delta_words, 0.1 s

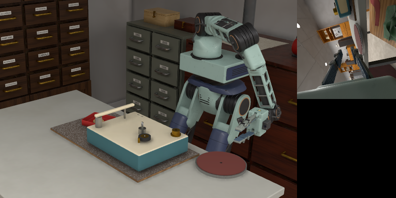R 351 752 1612, -59 -2 -81, -1 100 -2, 34. Base. Camera 828, 1 36 93, 100 -2 0

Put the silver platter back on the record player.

R down 3 tipaway 0 B500500500
